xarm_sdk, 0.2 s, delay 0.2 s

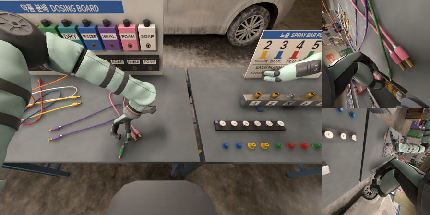R 475 -348 1075, 80 -1 -60, -19 95 -27, 0, tips 15 31 90, 16 48 92, 5 37 63. L 320 154 882, -80 8 -59, -29 -92 27, 15, tips 13 -15 102, 16 -48 92, 4 -37 78. Base. Head 0 45. Camera 156 -2 1326, 58 0 -81, 0 -100 0
right.set_servo_cartesian([475.0, -348.2, 1075.2, -155.9, 49.0, -150.2])
right.set_gripper_position(0)
right.move_thumb(14.5, 31.5, 90.4)
right.move_index(15.6, 47.8, 91.9)
right.move_middle(5.3, 36.9, 62.6)
left.set_servo_cartesian([320.0, 154.2, 881.8, 155.2, 49.3, -37.0])
left.set_gripper_position(162)
left.move_thumb(13.3, -14.6, 102.4)
left.move_index(15.6, -48.0, 91.6)
left.move_middle(4.2, -37.1, 77.8)
base.move(0.0, 0.0, 0.0)
head.move(0.0, 45.0)

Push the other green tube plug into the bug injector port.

right.set_servo_cartesian([475.0, -348.3, 1075.2, -155.9, 49.0, -150.1])
right.move_thumb(14.5, 31.2, 90.4)
right.move_index(15.4, 48.1, 91.5)
right.move_middle(5.3, 36.9, 62.7)
left.set_servo_cartesian([320.1, 154.1, 882.0, 155.2, 49.3, -37.0])
left.set_gripper_position(207)
left.move_thumb(13.3, -11.6, 104.4)
left.move_index(15.1, -47.6, 91.6)
left.move_middle(4.3, -39.4, 90.2)
